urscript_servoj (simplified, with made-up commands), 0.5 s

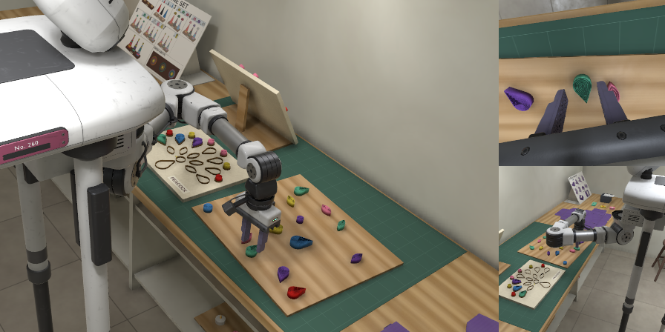R joints -39 90 91 136 91 90 78, 538 -162 851, 0 0 -100, -10 100 0, 42. Torso joints 599. Base. Camera -296 -977 1843, 58 60 -55, 77 -63 11
servoj([-0.6863, 1.5633, 1.5827, 2.3661, 1.5894, 1.5643, 1.3618])
rq_move(158)
set_torso([0.599])
set_base([0.000, 0.000, 0.0000])

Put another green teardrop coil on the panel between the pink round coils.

servoj([-0.6899, 1.5330, 1.6222, 2.3647, 1.6384, 1.5583, 1.3657])
set_base([0.000, 0.000, 0.0001])
